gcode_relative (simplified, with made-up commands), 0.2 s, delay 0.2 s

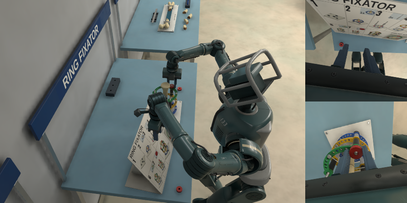R 407 -335 171, 0 0 -100, -100 -3 -1, 29. L 411 160 302, 0 0 -100, -16 -99 -1, 36. Base. Camera 270 914 1245, 15 -71 -69, -98 -18 -3

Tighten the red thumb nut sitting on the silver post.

T1 G91 G1 X0.1 Y0.0 Z0.0 A-0.1 B0.3 C9.4 S43.9
